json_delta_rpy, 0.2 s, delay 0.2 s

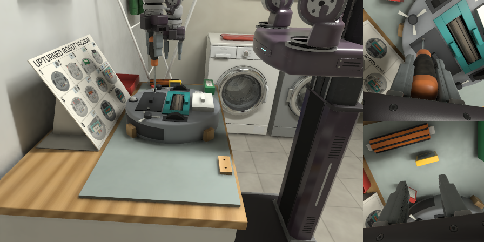R 459 -214 172, 0 0 -100, -100 2 0, 46. L 511 3 237, 0 0 -100, -70 71 0, 30. Base. Camera 386 914 436, 2 -89 -46, -100 -4 3

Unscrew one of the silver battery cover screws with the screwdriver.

{"left": {"position": {"x": 0.4, "y": 0.4, "z": 0.0}, "rotation": {"roll": -0.1, "pitch": 0.1, "yaw": 13.2}, "grip": 0.22}}
